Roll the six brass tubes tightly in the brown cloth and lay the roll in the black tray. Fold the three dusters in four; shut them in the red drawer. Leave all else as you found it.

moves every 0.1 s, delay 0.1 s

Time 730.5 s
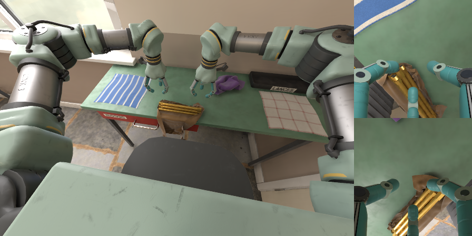C557 R527606358500600503484503401050t500467647i529517647m472517647e580536310 L473606365500600504517496598050t500533647i529483646m471484646e411541329 E510556

R500503498 L503502497
R499507497t500505500m505497500 L505505496t500495500i496502500m504502500
R499510496t500505500i495497500m504497500 L507508496t500495500i497503500m504502500
R499512496t500504499i495497498m506496498 L509509496t500496500i497503500m504502500
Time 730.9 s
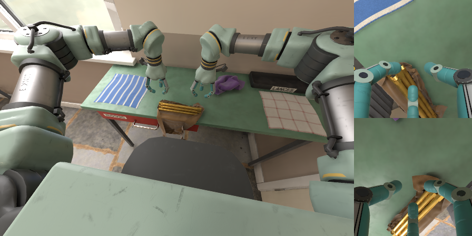C557 R527608358500600503484503401039t500472647i524514647m476514647e580537310 L474607364500600504517496598041t500528646i525485646m475486646e412541329 E510556

R499512496t500514495i483490492m518490492 L509510496i497502500m503502500
R499512496t500505499i494496498m507496498 L509509495t500493498i491505497m509505497
R499512496t500511496i487492494m513493494 L509509495t500499500i498501500m501501500
R499512496t500494503i508505504m491505504 L508509495t500494498i492504497m508505497
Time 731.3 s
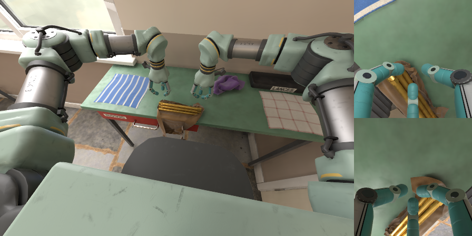C557 R526612357500600503484503401015t500482644i513508643m488507643e580539310 L476611363500600504517496598028t500522646i519489645m481489645e413543330 E510556

R500512497 L508510496t500503501i503498502m497498502
R500513497t500492503 L506511496
R500513497 L505512497
R500513497i502501501 L503512497
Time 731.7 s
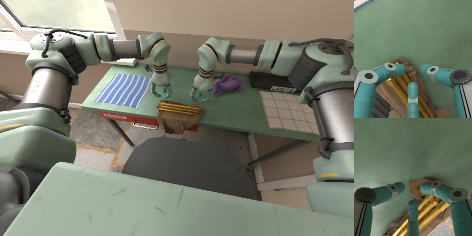C557 R526616356500600503485503401030t500477646i520512646m480511646e580542311 L479614362500600504517496599030t500523646i520488646m480488647e415546330 E510556

R500512497 L502513497m499500500
R500512497 L501513497
R500512497 L501513497
R500511498 L501510498
